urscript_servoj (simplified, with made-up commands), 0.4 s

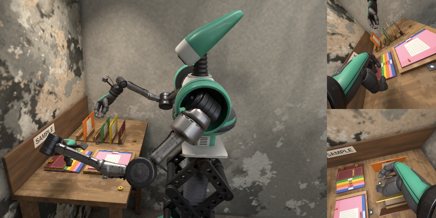R joints 31 40 -21 112 47 -84 78, 519 -173 1033, 4 62 -78, 83 -45 -31, 22, tips 15 28 125, 24 65 125, 6 65 125, -10 40 66, -22 39 60. L joints 42 27 -24 72 84 -81 -68, 544 136 949, 5 -26 -96, -15 95 -26, 17, tips 17 -25 106, 17 -70 108, 6 -43 75, -10 -40 66, -21 -39 60. Torso joints 333. Base. Camera 144 908 1500, 2 -94 -35, -100 -4 6
right: servoj([0.5484, 0.7067, -0.3611, 1.9546, 0.8129, -1.4664, 1.3570])
right: rq_move(196)
right: set_thumb([0.015, 0.028, 0.125])
right: set_index([0.024, 0.065, 0.125])
right: set_middle([0.006, 0.065, 0.125])
right: set_ring([-0.010, 0.040, 0.066])
right: set_little([-0.022, 0.039, 0.060])
left: servoj([0.7281, 0.4648, -0.4173, 1.2621, 1.4664, -1.4119, -1.1803])
left: rq_move(210)
left: set_thumb([0.017, -0.025, 0.106])
left: set_index([0.017, -0.070, 0.108])
left: set_middle([0.006, -0.043, 0.075])
left: set_ring([-0.010, -0.040, 0.066])
left: set_little([-0.021, -0.039, 0.060])
set_torso([0.333])
set_base([0.000, 0.000, 0.0000])

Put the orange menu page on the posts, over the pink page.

right: servoj([0.6554, 0.7296, -0.4046, 1.7522, 0.8405, -1.2972, 0.9560])
right: rq_move(197)
right: set_thumb([0.015, 0.028, 0.124])
right: set_middle([0.007, 0.066, 0.125])
right: set_little([-0.021, 0.039, 0.060])
left: rq_move(209)
left: set_thumb([0.017, -0.024, 0.106])
left: set_ring([-0.010, -0.041, 0.066])
set_base([0.000, 0.000, 0.0001])
